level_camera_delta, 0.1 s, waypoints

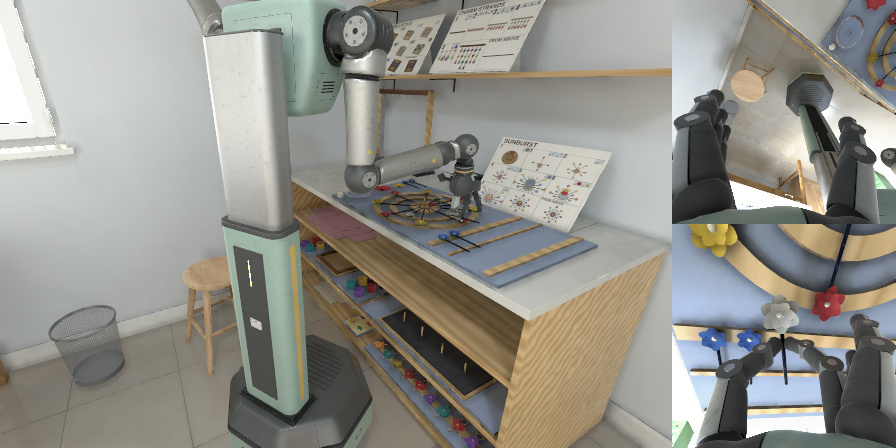R 413 431 1104, 8 99 7, 75 -10 65, 0, tips 0 -11 145, 23 80 145, 0 7 146, -23 83 143. L -221 -7 1557, 0 100 0, 84 0 -53, 126, tips 0 76 145, 23 -74 147, 0 -74 147, -23 -74 147. Base. Camera 1308, -1 38 92, 100 2 0

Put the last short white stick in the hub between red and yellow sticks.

R463503553500475501499t500505498i500498501m500490496r500497501 L499500500500500500500 B500500500
